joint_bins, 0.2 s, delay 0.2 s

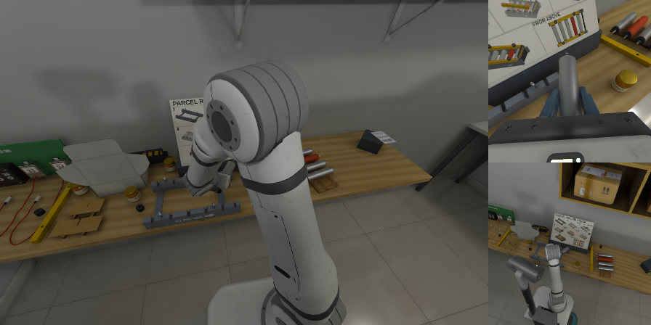R joints -34 19 131 -89 41 -41, 530 137 140, 67 -35 -66, -46 -89 0, 36. Torso joints 515. Base. Head -9 43. Camera 6 137 692, 73 -12 -68, -16 -99 0

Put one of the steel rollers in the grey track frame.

113 134 117 132 126 120 0 128 128 128 128 128 128
